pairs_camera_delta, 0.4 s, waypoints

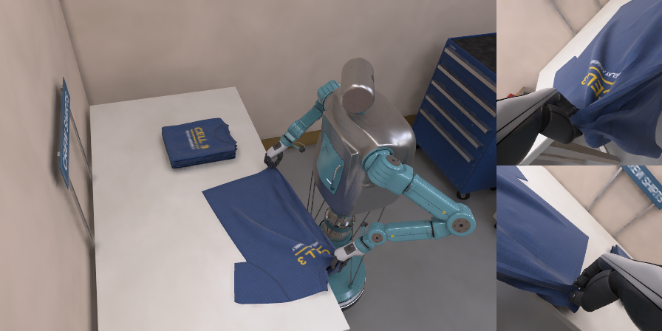R 120 2 2017, -4 71 70, -96 17 -23, 0, tips 15 38 124, 21 53 126, 3 52 124. L 367 399 1666, -4 72 70, 96 -16 22, 0, tips 5 -46 121, 21 -47 124, 5 -65 131. Base. Camera 2258, 4 -72 -70

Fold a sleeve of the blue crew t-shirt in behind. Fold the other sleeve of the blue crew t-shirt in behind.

R: position x=+1 y=-1 z=+0 rotation rx=+0.0 ry=-0.1 rz=+0.1 thumb thumb_x=+4 thumb_y=+30 thumb_z=-14 index index_x=-2 index_y=-21 index_z=-10 middle middle_x=+1 middle_y=-7 middle_z=-4 | L: position x=+20 y=-4 z=+5 rotation rx=+0.2 ry=-0.1 rz=-0.9 thumb thumb_x=+13 thumb_y=-19 thumb_z=-9 index index_x=-2 index_y=+16 index_z=-8 middle middle_x=+0 middle_y=+24 middle_z=-11 | base forward=+0 left=+0 turn_left=+0.0
